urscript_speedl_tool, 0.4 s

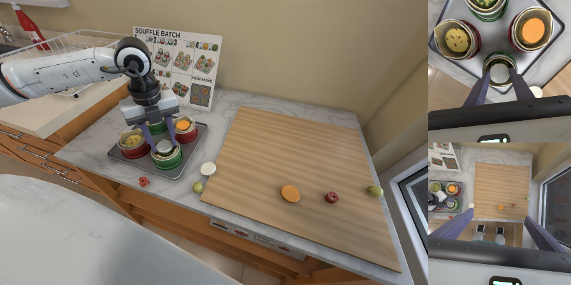R 163 -73 151, 14 94 31, 91 0 -42, 128. L -159 388 343, 0 100 0, 90 0 43, 51. Head 25 48. Camera 463, 0 74 67, 100 0 0

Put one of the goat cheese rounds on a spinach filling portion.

speedl(in_tool([0.000, 0.000, 0.000, 0.00, 0.00, 0.00]), a=5) # right
rq_move(0) # right
speedl(in_tool([0.000, 0.000, 0.016, 0.00, 0.00, 0.00]), a=5) # left
rq_move(124) # left
set_head([0.00, 0.00])
